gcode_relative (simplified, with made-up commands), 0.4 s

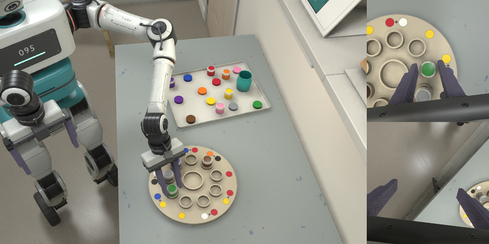R 466 -100 313, 0 0 -100, 0 100 0, 128. L 633 177 63, 34 -4 -94, -11 -99 0, 43. Camera 1108 -157 1123, -49 39 -78, 62 79 1

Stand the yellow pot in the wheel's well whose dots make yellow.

T2 G91 G1 X-19.0 Y39.7 Z35.9 A0.0 B0.0 C0.0 S45.7
